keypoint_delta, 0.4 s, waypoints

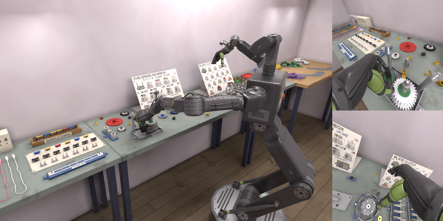R 406 446 1838, -16 98 -8, -47 0 88, 96, tips 15 -12 123, 21 106 124, 4 106 125, -13 107 122, -28 104 102. L -148 671 1295, -8 87 49, 99 1 14, 20, tips 17 -22 106, 17 -71 107, 6 -44 74, -10 -40 66, -21 -39 59. Base. Camera 769, 0 42 91, 100 1 0

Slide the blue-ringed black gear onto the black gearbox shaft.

R500500500 L509430512503499501494499499t500500500i500500500m500500500r500500500l500500500 B500500500
